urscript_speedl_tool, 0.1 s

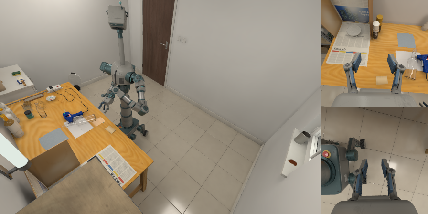R -671 1616 1609, -20 91 -37, -89 -1 46, 38. L -442 992 980, -50 61 -61, -77 0 63, 70. Base. Camera 2193, 6 68 73, 100 -9 0

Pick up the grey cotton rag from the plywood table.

speedl(in_tool([0.000, 0.000, 0.000, 0.00, 0.00, 0.00]), a=5) # right
rq_move(155) # right
speedl(in_tool([0.001, 0.005, -0.002, 0.00, 0.00, 0.00]), a=5) # left
rq_move(68) # left
set_base([0.022, -0.280, -0.28])
